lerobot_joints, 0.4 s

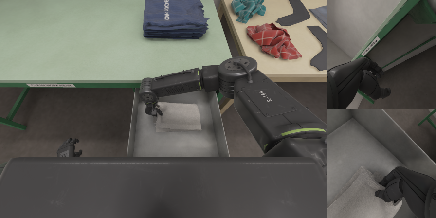R joints 73 5 -110 86 73 -71 -1, 390 20 665, -3 -64 -77, 3 77 -64, 3, tips 13 31 104, 18 45 106, 3 48 104, -11 40 102, -23 71 92. L joints -58 6 23 124 -20 -12 48, 231 396 654, 38 18 -91, -82 -38 -42, 35, tips 13 -16 104, 18 -63 105, 3 -63 105, -10 -63 102, -23 -65 92. Torso joints 620. Base. Head 0 63. Camera 115 1 1270, 45 0 -89, 0 -100 0
{"right_j1.pos": 72.8, "right_j2.pos": 4.9, "right_j3.pos": -109.9, "right_j4.pos": 85.6, "right_j5.pos": 73.3, "right_j6.pos": -71.1, "right_j7.pos": -0.6, "right_grip.pos": 4, "right_thumb_x.pos": 13.2, "right_thumb_y.pos": 30.8, "right_thumb_z.pos": 104.4, "right_index_x.pos": 18.2, "right_index_y.pos": 44.6, "right_index_z.pos": 106.2, "right_middle_x.pos": 3.4, "right_middle_y.pos": 48.5, "right_middle_z.pos": 103.9, "right_ring_x.pos": -10.5, "right_ring_y.pos": 40.4, "right_ring_z.pos": 102.3, "right_little_x.pos": -22.7, "right_little_y.pos": 71.2, "right_little_z.pos": 92.2, "left_j1.pos": -58.2, "left_j2.pos": 6.0, "left_j3.pos": 22.8, "left_j4.pos": 124.1, "left_j5.pos": -20.3, "left_j6.pos": -11.5, "left_j7.pos": 47.7, "left_grip.pos": 43, "left_thumb_x.pos": 12.6, "left_thumb_y.pos": -15.7, "left_thumb_z.pos": 104.3, "left_index_x.pos": 17.6, "left_index_y.pos": -62.8, "left_index_z.pos": 105.1, "left_middle_x.pos": 3.2, "left_middle_y.pos": -62.8, "left_middle_z.pos": 105.0, "left_ring_x.pos": -10.4, "left_ring_y.pos": -63.0, "left_ring_z.pos": 101.9, "left_little_x.pos": -23.3, "left_little_y.pos": -65.2, "left_little_z.pos": 91.7, "t1.pos": 619.9, "forward.pos": 0.0, "left.pos": 0.0, "turn_left.pos": 0.0, "pan.pos": 0.0, "tilt.pos": 63.0}

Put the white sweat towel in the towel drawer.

{"right_j1.pos": 72.7, "right_j2.pos": 5.1, "right_j3.pos": -110.1, "right_j4.pos": 85.8, "right_j5.pos": 73.0, "right_j6.pos": -70.9, "right_j7.pos": -0.5, "right_grip.pos": 0, "right_thumb_x.pos": 18.2, "right_thumb_y.pos": 67.8, "right_thumb_z.pos": 82.2, "right_index_x.pos": 15.2, "right_index_y.pos": 20.4, "right_index_z.pos": 93.5, "right_middle_x.pos": 4.2, "right_middle_y.pos": 40.2, "right_middle_z.pos": 99.9, "right_ring_x.pos": -10.1, "right_ring_y.pos": 39.3, "right_ring_z.pos": 102.5, "right_little_x.pos": -23.1, "right_little_y.pos": 72.0, "right_little_z.pos": 92.5, "left_j1.pos": -58.2, "left_j2.pos": 6.0, "left_j3.pos": 22.8, "left_j4.pos": 124.1, "left_j5.pos": -20.3, "left_j6.pos": -11.5, "left_j7.pos": 47.7, "left_grip.pos": 44, "left_thumb_x.pos": 12.5, "left_thumb_y.pos": -15.3, "left_thumb_z.pos": 104.4, "left_index_x.pos": 17.6, "left_index_y.pos": -63.1, "left_index_z.pos": 105.3, "left_middle_x.pos": 3.5, "left_middle_y.pos": -63.6, "left_middle_z.pos": 104.9, "left_ring_x.pos": -10.4, "left_ring_y.pos": -63.4, "left_ring_z.pos": 101.8, "left_little_x.pos": -23.3, "left_little_y.pos": -65.2, "left_little_z.pos": 91.7, "t1.pos": 619.9, "forward.pos": 0.0, "left.pos": 0.2, "turn_left.pos": 0.0, "pan.pos": -0.1, "tilt.pos": 63.0}
